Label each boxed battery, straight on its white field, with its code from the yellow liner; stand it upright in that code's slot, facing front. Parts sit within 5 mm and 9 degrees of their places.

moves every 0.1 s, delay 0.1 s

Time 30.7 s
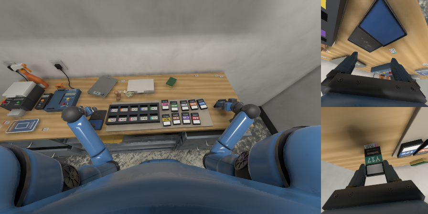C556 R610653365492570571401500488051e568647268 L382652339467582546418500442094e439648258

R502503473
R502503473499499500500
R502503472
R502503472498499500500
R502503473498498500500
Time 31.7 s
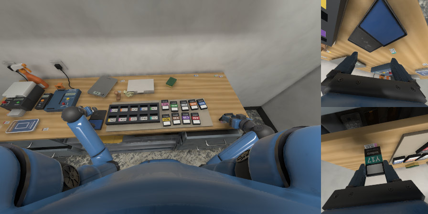C556 R612653336493570571400500491051e558649254 L382652339467582546418500442094e439648258

R501503493
hold
hold
R501503498
R501503496
R501503492498501500500
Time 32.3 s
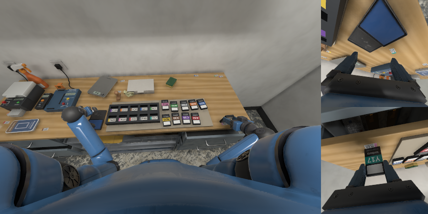C556 R612653333493570571400500490051e556649253 L382652339467582546418500442094e439648258

R501503489498502500500
R501503487499502500500
R501503488499502500500
R501503490
R501503493
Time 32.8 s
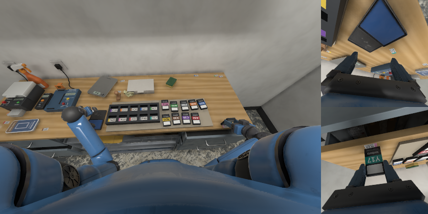C556 R612653328496570572400500494051e553649252 L382652339467582546418500442094e439648258

R501503495
hold
hold
R500503498
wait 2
R500503500
R500503502
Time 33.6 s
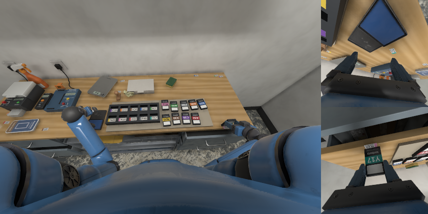C556 R613653326496570572400500494051e553649251 L382652339467582546418500442094e439648258

R500500504
R500496504
R500490503
R500487502
R500491500
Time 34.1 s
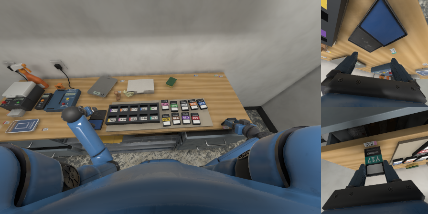C556 R612651328496571571400500494051e554649252 L382652339467582546418500442094e439648257

hold
R500499500
hold
hold
hold
R498499508
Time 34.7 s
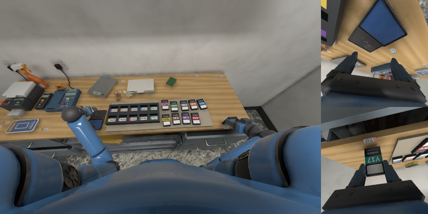C556 R612649328496571571400500494051e556649253 L382652339467582546418500442094e439648257

R494497520
R489495536
R484494550
R482493557
R481492560
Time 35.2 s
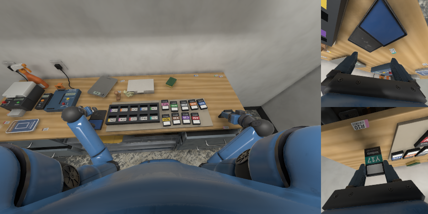C556 R609648340496571570400500494051e560649257 L382652339467582546418500442094e439648258

R481492561
R481492562
R480491562
R480491561
R481492561
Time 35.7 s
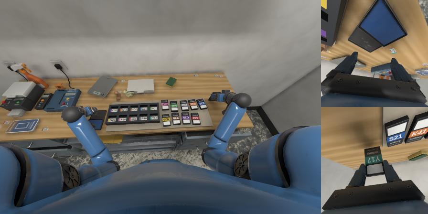C556 R597643377496571570400500494051e568645276 L382652339467582546418500442094e439648257

R481492562
R481492561
R482492560
R482492559
R483492555
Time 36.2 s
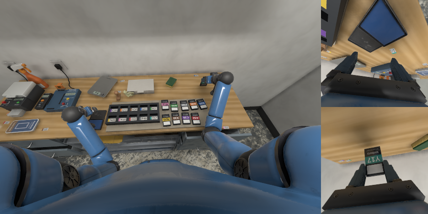C556 R587640407496571570400500494051e569634301 L382652339467582546418500442094e439648257

R488493540
R493495525
R497498511
hold
hold
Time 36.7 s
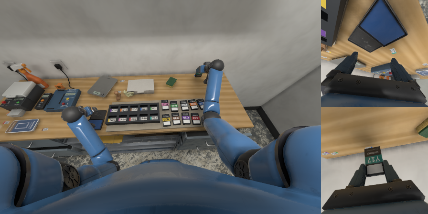C556 R580637430496571571400500494051e567623315 L382652339467582546418500442094e439648257

hold
B501500500
B506500500
B513499499
B519498498
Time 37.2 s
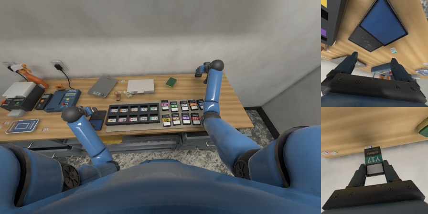C556 R580636430496570571400500494051e567624315 L382652339467582547418500442094e439648258

R500502503499499500500 B520498498
B514498499
hold
hold
hold
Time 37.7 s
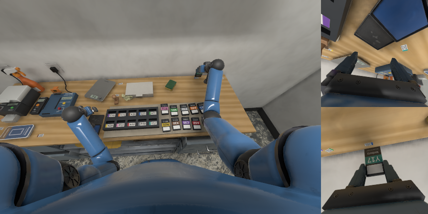C556 R579638429495571570400500493051e567623314 L382652338467583546418500442094e439648256

hold
hold
hold
hold
hold
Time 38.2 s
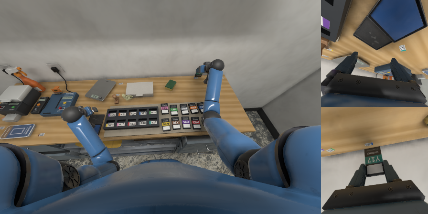C556 R579637430495571570400500493051e568623314 L382652339467582546418500442094e439648257

hold
hold
R501505508
R503511518
R505516529
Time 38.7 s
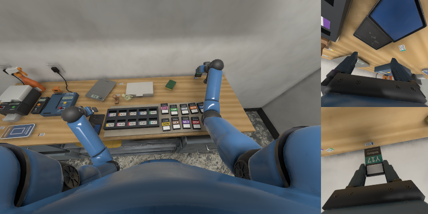C556 R580638432495571570400500493051e568622316 L382652339467582546418500442094e439648258

R506521537
R506519533
R504513523501501500500
R502507513
hold
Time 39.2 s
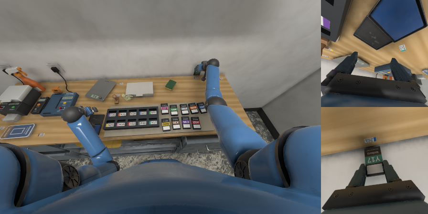C556 R582648448495571570400500493051e570608327 L382652339467582546418500442094e439648257

hold
hold
R500503500
R500507501
R501510501
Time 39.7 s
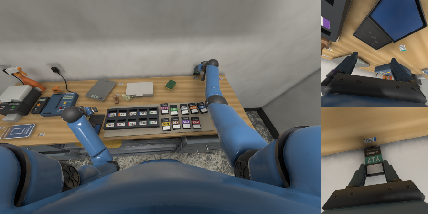C556 R582649449495571571400500493051e570606329 L382652339467582546418500442094e439648257

R501510500
R500508500
R500506500
R500504500
hold
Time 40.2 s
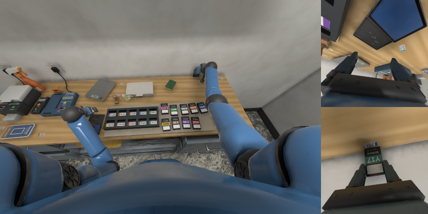C556 R583653449495570571400500493051e570605329 L382652339467582546418500442094e439648258

R500504498
R500504497
R500504496
R500504495
R500504495
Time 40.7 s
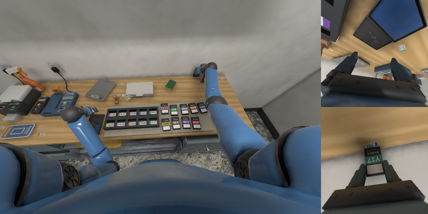C556 R583653448495569572400500493051e570607328 L382652339467582546418500442094e439648258

R500504496
R501504495
R501504492
R501504488
R501504485
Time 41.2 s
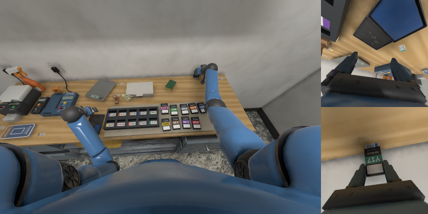C556 R583653446495570572400500493051e570610326 L382652339467582546418500442094e439648258

R501504480
R502504476
R502503473
R502503472
R502503473
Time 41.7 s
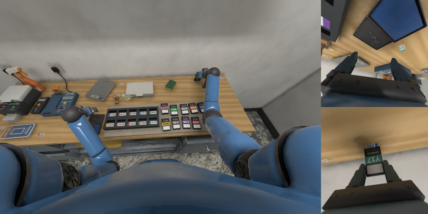C556 R584653434495570572400500493051e569622316 L382652339467582546418500442094e439648258

R502503473
R502503473
R502503473
R502503473
R502503473
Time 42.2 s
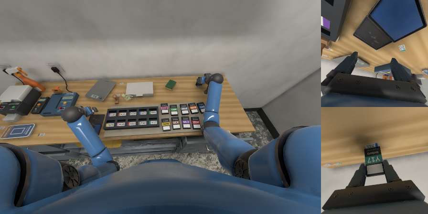C556 R585653422495570572400500493051e568632304 L382652339467582546418500442094e439648258

R501503473
R501503473498499500500
R502503474498496500500
R502503475499491500500
R501503480499485500500
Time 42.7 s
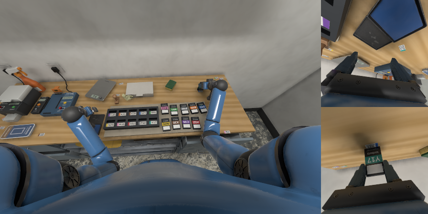C556 R586653406492570571401500489051e568639294 L382652339467582546418500442094e439648258

R501503486498480500500
R502503489498478500500
R503503488499478500500
R506503484499481500500
R510503481499485500500
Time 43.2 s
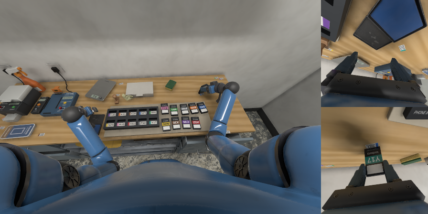C556 R587653399467570564411500454051e573638293 L382652339467582546418500442094e439648257

R513503479499491500500
R514503477498496499500
R514503477498499499500
R513503479
R511503484
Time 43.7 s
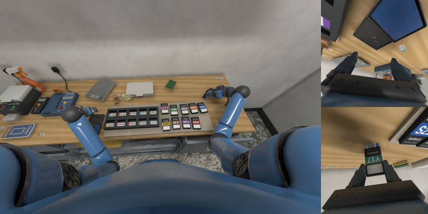C556 R593653388460570559417500444051e577638290 L382652339467582546418500442094e439648258

R508503488
hold
hold
hold
R501503498499499500500
R502503496499498500500
